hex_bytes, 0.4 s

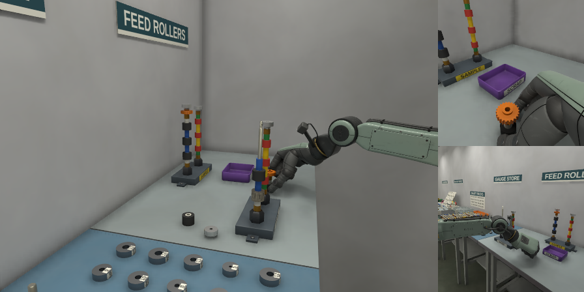R 154 318 859, -56 82 -10, -18 0 98, 15, tips 19 31 148, 21 78 150, 8 53 76, -13 51 68. Base. Camera 338, 0 23 97, 100 -2 0

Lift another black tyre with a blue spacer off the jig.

79D7F3793800800800CBB7FE7D48008008518008017F288D8007E587A800800800
